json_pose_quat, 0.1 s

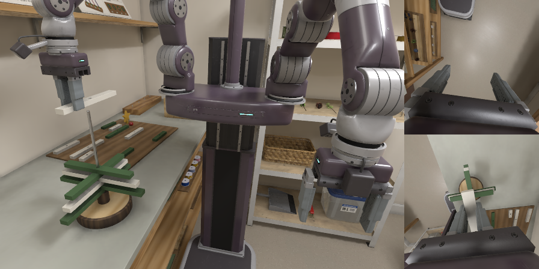R 383 -354 363, 0 -1 -100, -5 -100 1, 23. L 499 246 239, 0 0 -100, 0 100 0, 94. Base. Camera 867 81 531, -90 -19 -39, -22 98 2
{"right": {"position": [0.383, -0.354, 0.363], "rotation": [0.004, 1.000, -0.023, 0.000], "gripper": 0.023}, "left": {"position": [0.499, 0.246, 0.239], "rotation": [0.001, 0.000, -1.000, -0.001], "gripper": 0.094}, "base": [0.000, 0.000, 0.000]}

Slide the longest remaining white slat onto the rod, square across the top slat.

{"right": {"position": [0.403, -0.348, 0.359], "rotation": [0.003, 1.000, -0.023, 0.004], "gripper": 0.000}}
